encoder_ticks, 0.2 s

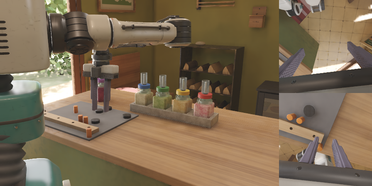R joints 57 89 -65 132 -90 85 86, 286 -342 104, -8 7 -99, -68 -73 0, 40. L joints -28 134 53 127 129 -79 63, 316 197 289, 0 0 -100, 0 100 0, 128. Torso joints 384. Base. Camera -701 -144 439, 91 -33 -27, -34 -94 0
2691,3058,1313,3550,1024,3015,3022,40,1728,3568,2649,3493,3518,1146,2765,128,384,0,0,2048

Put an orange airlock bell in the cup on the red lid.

2656,3032,1289,3618,980,2985,3100,40,1728,3568,2649,3493,3517,1147,2765,128,384,0,0,2048
